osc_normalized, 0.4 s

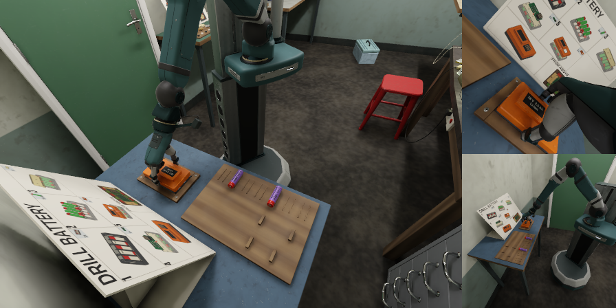R 358 -501 33, -3 -2 -100, 53 -85 0, 47, tips 14 5 124, 16 88 125, 6 45 63. Base. Camera 825 -463 522, -64 25 -72, 44 90 -8

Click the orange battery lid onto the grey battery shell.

[0.001, -0.001, -0.038, 0.000, 0.000, 0.000, 0.34, 0.007, 0.000, -0.006, 0.000, 0.000, 0.000, 0.000, 0.000, 0.000, 0.000, 0.000, 0.000]
